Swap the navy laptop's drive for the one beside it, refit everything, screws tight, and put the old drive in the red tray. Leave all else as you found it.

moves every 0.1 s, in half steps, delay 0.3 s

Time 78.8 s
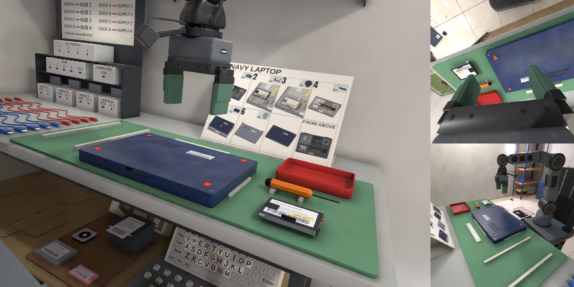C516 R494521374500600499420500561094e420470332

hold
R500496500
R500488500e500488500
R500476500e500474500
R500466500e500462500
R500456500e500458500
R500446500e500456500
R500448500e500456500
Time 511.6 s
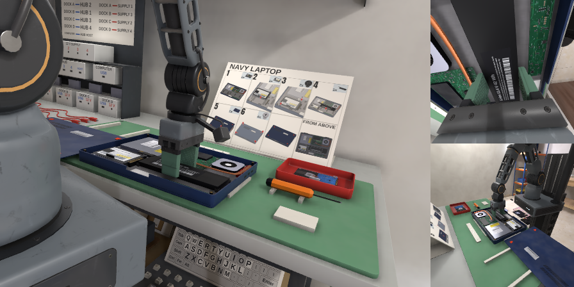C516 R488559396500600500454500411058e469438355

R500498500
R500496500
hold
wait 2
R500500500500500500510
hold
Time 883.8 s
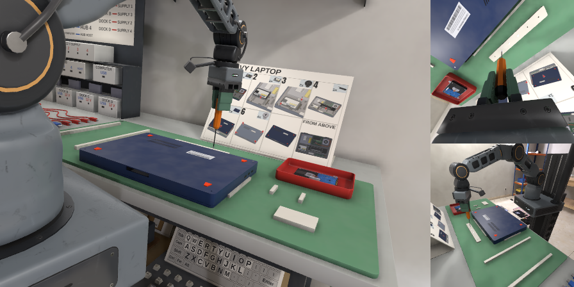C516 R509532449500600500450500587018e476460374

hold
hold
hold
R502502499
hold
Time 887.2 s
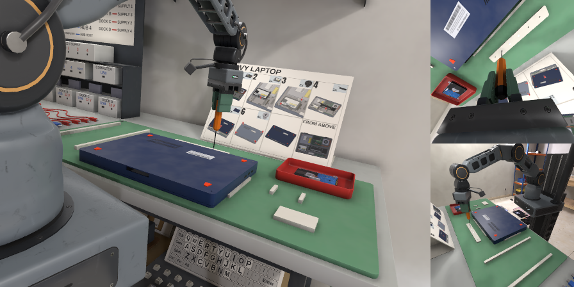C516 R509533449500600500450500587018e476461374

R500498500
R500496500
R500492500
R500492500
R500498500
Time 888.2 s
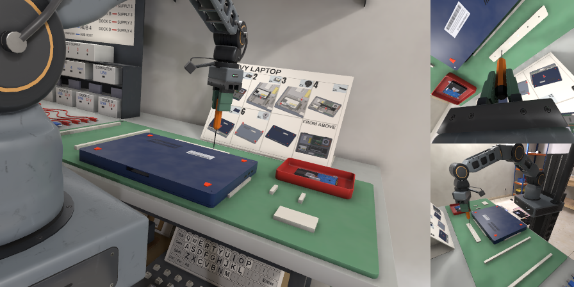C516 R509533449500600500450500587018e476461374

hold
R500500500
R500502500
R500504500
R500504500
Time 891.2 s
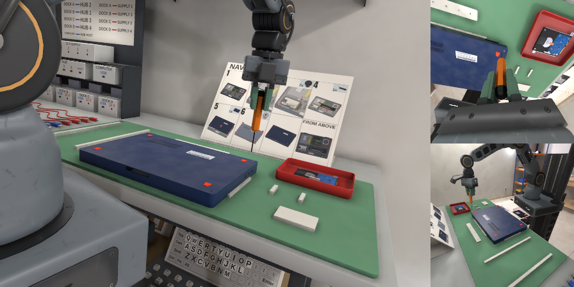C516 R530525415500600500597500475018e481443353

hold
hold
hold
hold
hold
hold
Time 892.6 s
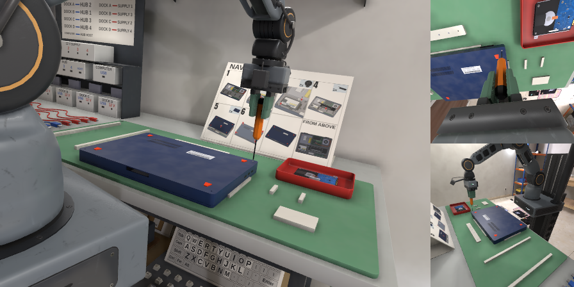C516 R530529414500600500590500456018e482443354

R509504500499382498500
R508504502499378498500
R508506502500376500500
R507506505500376500500
R506506506500376500500
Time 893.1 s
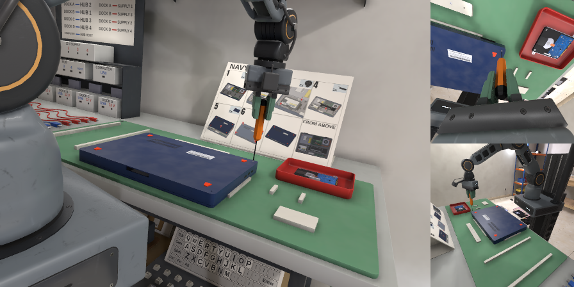C516 R532529414500600500598500521018e483444354

R504506507500376500500
R502506508500376500500
R500506509500378500500
R498506508499378498500
R498506508499376498500
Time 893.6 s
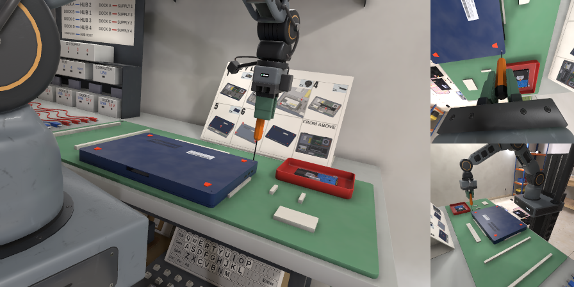C516 R533529415500600500523500597018e484445355

R495506507500376500500
R494506506500376500500
R493506504500376500500
R492506502499378498500
R491506500499378498500
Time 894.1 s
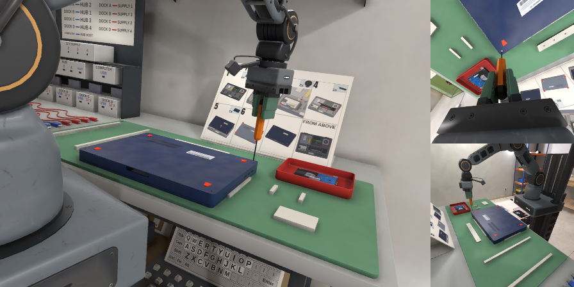C516 R533529418500600500422500563018e484446356

R490506499499376498500
R492506498500376500500
R493506495498376501500
R494506494500376500500
R495506491500378500500
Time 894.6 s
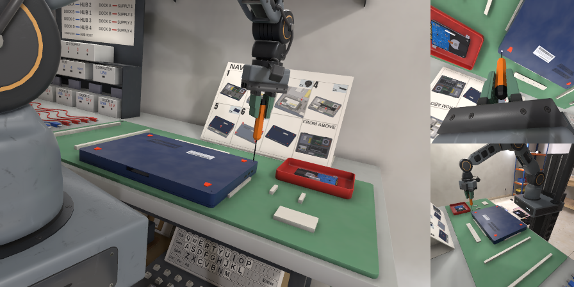C516 R530529418500600500410501457018e482445356

R497506490500378500500
R500506491499376498500
R501506490499376498500
R504506491499386498500
R504506495500426500500
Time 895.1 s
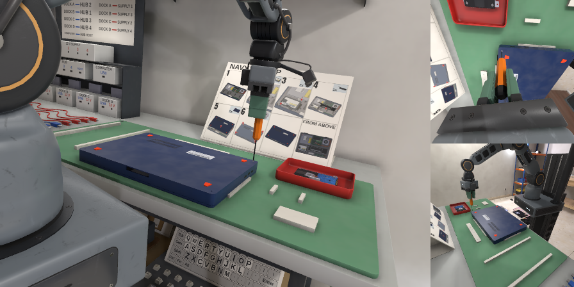C516 R529529416500600501499501400018e482444355

hold
hold
R500506500
R500504500
R500500500
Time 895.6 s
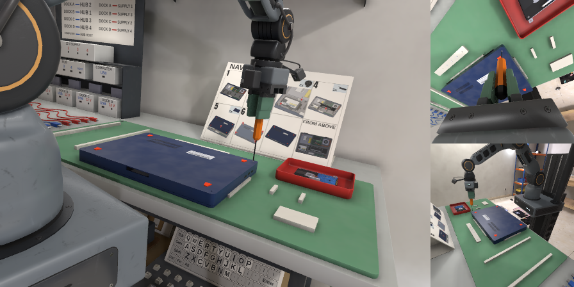C516 R530529415500600501561500421018e482443354

R500494500498508501500
R497492504498550501500
R497494506500596500500
R498500508500618500500
R500500509500622500500
R503500510500622500500
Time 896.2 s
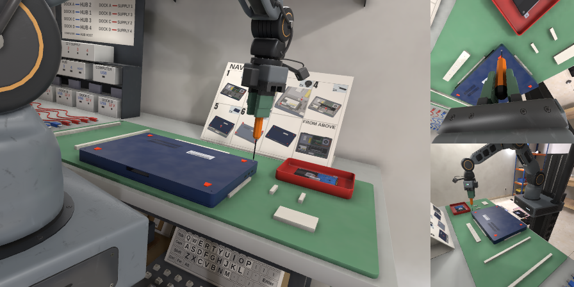C516 R529528415500600500530500405018e481443355

R505500509500622500500
R506500506500624500500
R507500505501624502500
R508500502501622502500
R508500502500622500500
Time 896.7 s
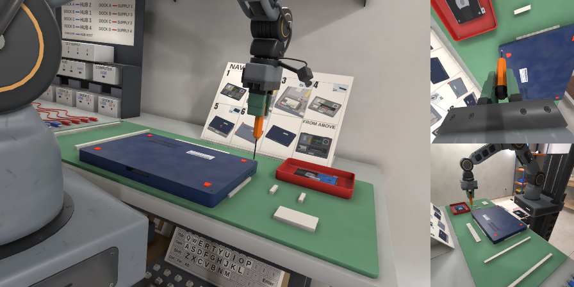C516 R530528418500600500428500431018e482445356

R509498500500624500500
R508500498500624500500
R509500495501622502500
R506500494501622502500
R505500493500624500500
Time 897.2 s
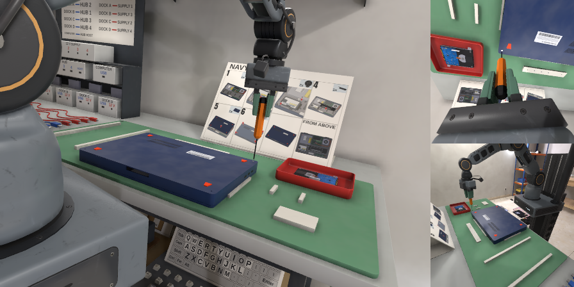C516 R532528418500600500406500535018e483446356

R505500493500624500500
R502500492501622502500
R500500491501622502500
R498498492500624500500
R496498493498624501500
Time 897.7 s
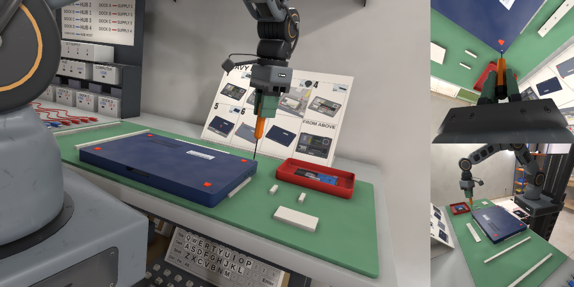C516 R533528416500600500490500600018e484445355

R493500492501624502500
R493500492501622502500
R493500495500622500500
R492500498498624501500
R491500500500624500500
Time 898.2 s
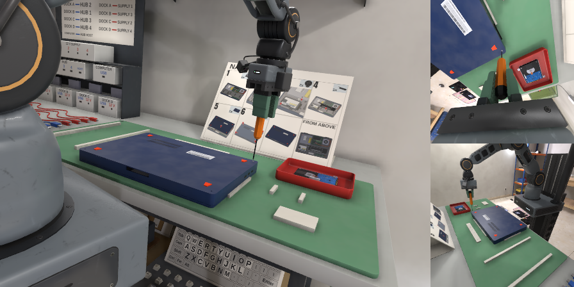C516 R532528414500600501586500552018e483444354

R492500502500614500500
R495504503500572500500
R498508501500520500500
R503506498500456500500
R506504499500406500500
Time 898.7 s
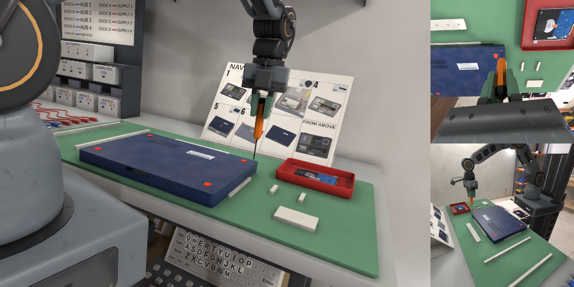C516 R530528414500600500591500458018e482443354

R509504500500382500500
R509506500500378500500
R508506502500376500500
R507506505499376498500
R506506506499376498500
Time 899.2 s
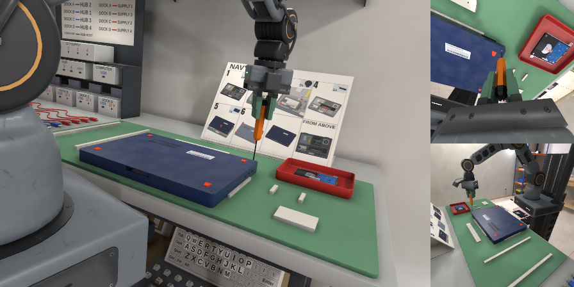C516 R532529414500600500598500522018e483444354

R504506507499376498500
R504506507500376500500
R502506508500376500500
R500506509499376498500
R496506509499376498500
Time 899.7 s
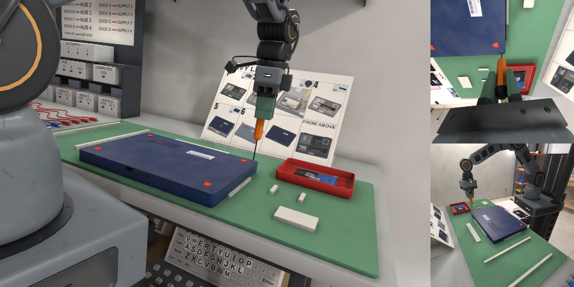C516 R533529416500600501512499599018e484445355

R495506507499376498500
R494506506500376500500
R493506504500376500500
R492506502499376498500
R491506500499376498500
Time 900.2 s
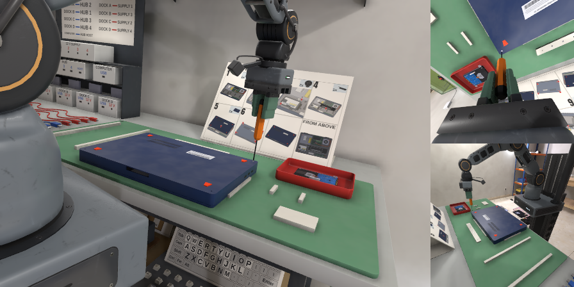C516 R533529418500600501416500554018e484446356

R490506499499376498500
R492506498500376500500
R493506495500376500500
R494506494500378500500
R495506491499376498500
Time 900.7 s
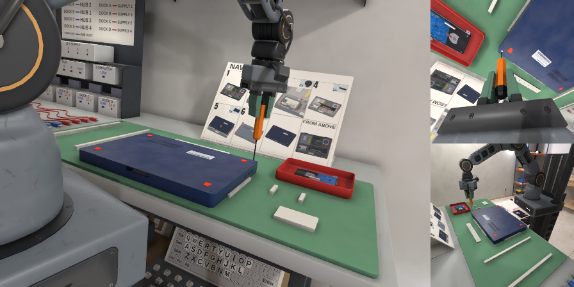C516 R530529418500600500415500447018e482445356

R498506492499376498500
R500506491498376501500
R502506492498376501500
R504506491500384500500
R503506494500426500500
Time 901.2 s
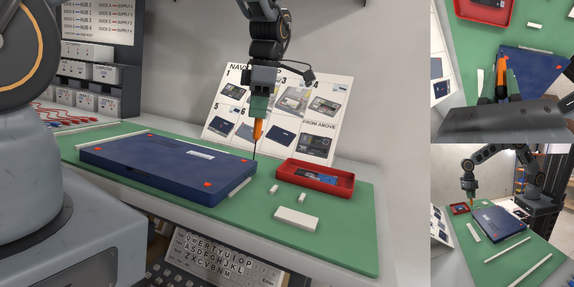C516 R529529416500600500510500401018e482444355

hold
hold
R500506500499500498500
hold
hold
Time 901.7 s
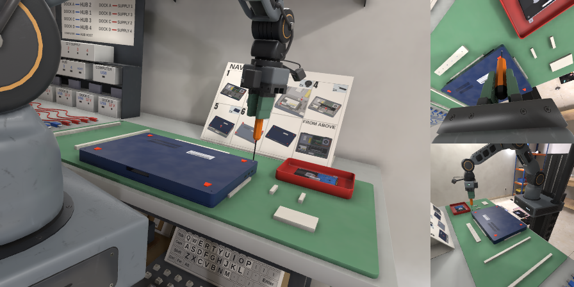C516 R530529415500600500561501421018e482444354

R500500500
R500494500500508500500
R499492503500550500500
R498494505501596502500
R498500508501618502500
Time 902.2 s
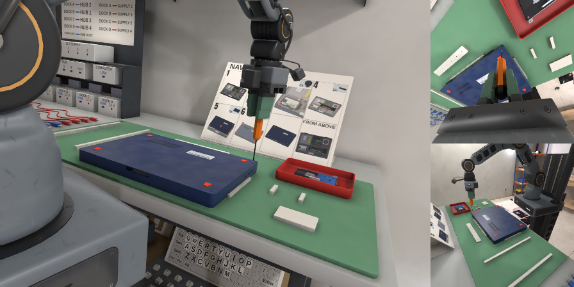C516 R530528415500600500560500420018e481443354

R500500509500622500500
R502500508500622500500
R504500507500624500500
R506500506499624503500
R506500506501622502500
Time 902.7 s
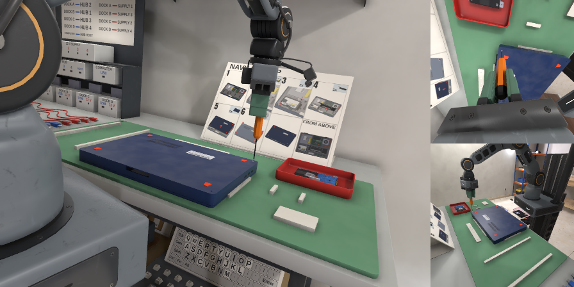C516 R529528417500600500465500406018e482444355

R507500505500622500500
R508500502500624500500
R509500500500624500500
R510500497501624502500
R509500495501622502500
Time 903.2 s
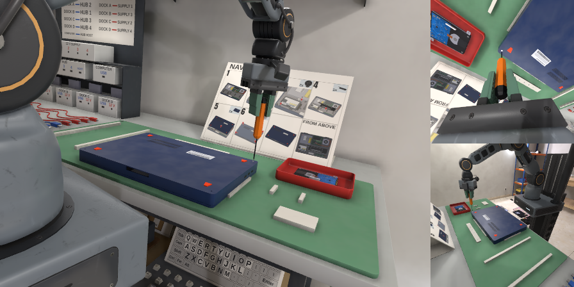C516 R531528418500600500400500491018e483445356

R507500496501622502500
R506500494498622501500
R504500491498624501500
R501500490500624500500
R500498491500622500500
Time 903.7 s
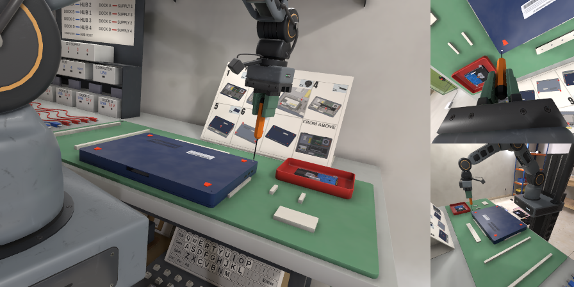C516 R533528417500600500439500579018e484446356

R498498492500622500500
R496500493500624500500
R493500492500624500500
R493500495501624502500
R494500497501622502500
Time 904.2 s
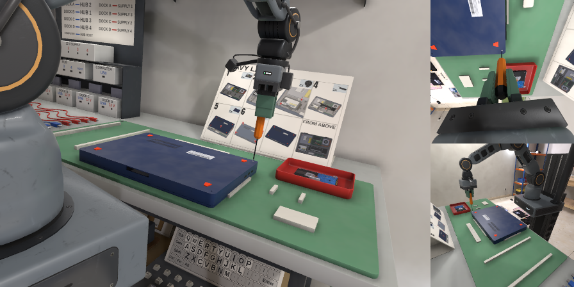C516 R533528415500600500555500584018e483445355

R492500498500622500500
R490498499500622500500
R492500502500616500500
R497504502500574500500
R498508501500520500500
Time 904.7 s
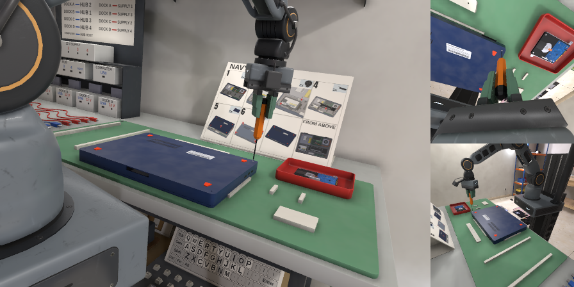C516 R531528414500600500599500487018e482443354

R502506499500454500500
R506504499500406500500
R509504500500382500500
R509504500499378498500
R508506502499376498500
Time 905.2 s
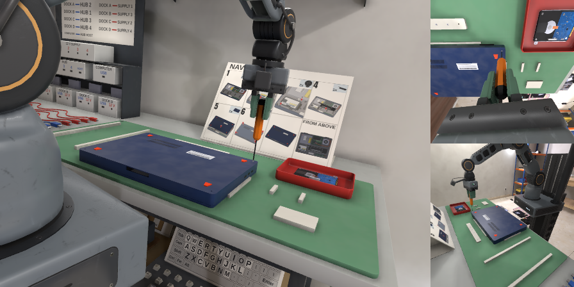C516 R531529414500600500599500489018e482444354

R509506504500376500500
R507506505500376500500
R504506507499376498500
R502506508499376498500
R502506508499376498500
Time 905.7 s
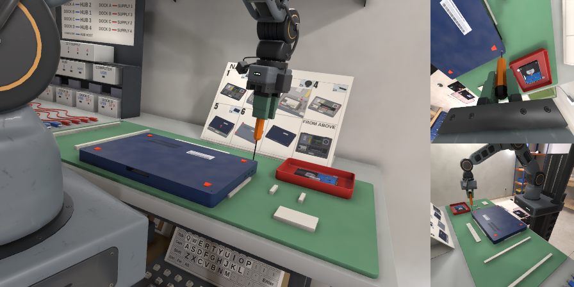C516 R533529415500600501554500584018e484445355

R500506509500376500500
R498506508500376500500
R495506507499376498500
R494506506499376498500
R493506504500376500500
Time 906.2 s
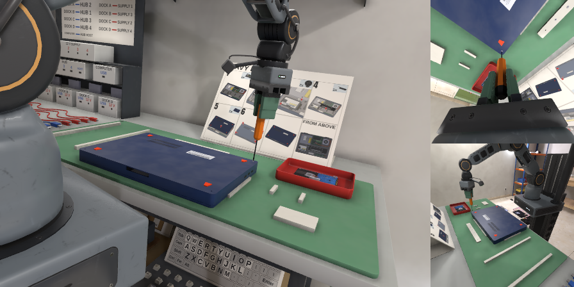C516 R533529417500600500447500585018e484446356

R492506502500376500500
R491506500499378498500
R490506499499376498500
R492506498500376500500
R493506495500376500500
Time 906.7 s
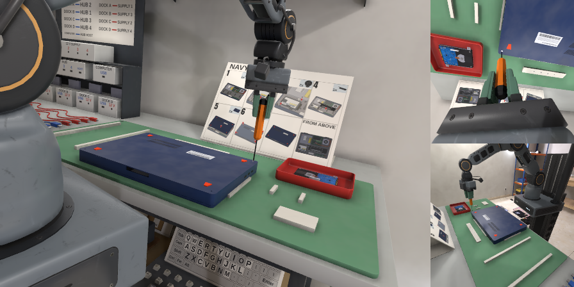C516 R531529418500600500401500490018e483446356

R494506494500376500500
R496506493500376500500
R498506492500378500500
R500506491499376498500
R501506490499376498500
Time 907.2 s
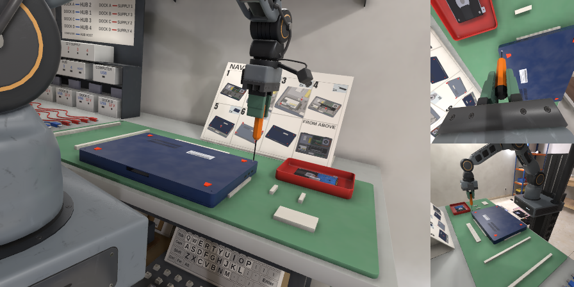C516 R529529417500600500466500406018e482444356

R504506491500384500500
R503506494500426500500
hold
R500506500
R500506500498500501500
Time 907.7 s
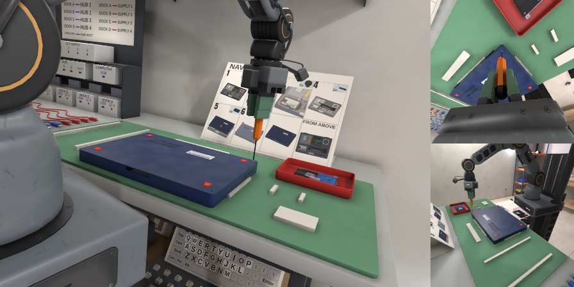C516 R530529415500600501559501420018e482443354

hold
hold
R500500500
R500494500500508500500
R499492503500550500500
R498494505500596500500
